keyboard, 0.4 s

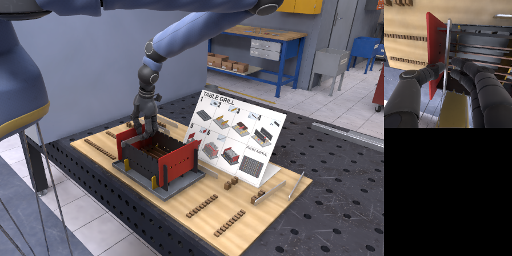R -194 559 1102, -16 97 16, 73 22 -65, 12, tips 0 -18 176, 15 16 178, -15 17 178. Base. Camera 725, 1 44 90, 100 -2 0

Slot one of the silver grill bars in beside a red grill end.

> d2 r35 w9 e3 z3 thumb 0 2 1
